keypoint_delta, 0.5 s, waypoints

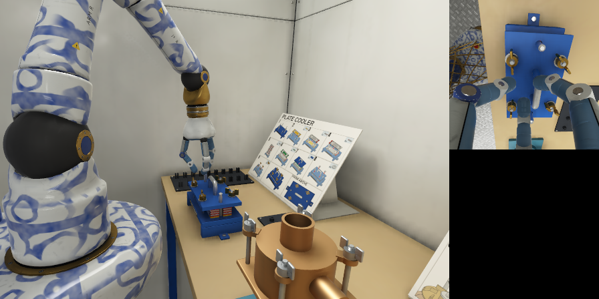R -60 238 706, 7 100 0, 99 -7 -13, 25, tips 0 -20 146, 19 10 147, -17 9 146. Base. Camera 1232, 1 25 97, 100 -2 0

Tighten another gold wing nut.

R536500485503498451468504546t500499500i499500500m499501501 B500500500
